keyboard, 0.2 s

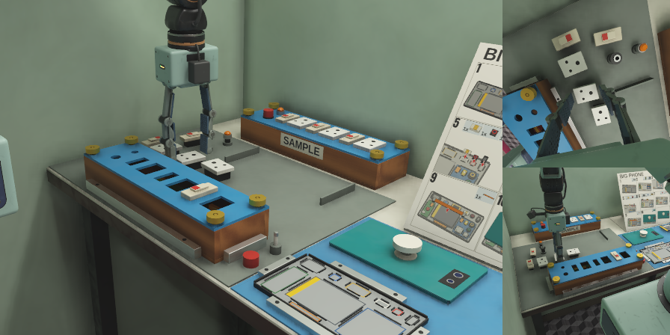R -108 353 948, 0 100 1, 80 0 60, 62. Base. Camera 1200, 1 38 92, 100 -2 0

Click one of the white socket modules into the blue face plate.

> f4
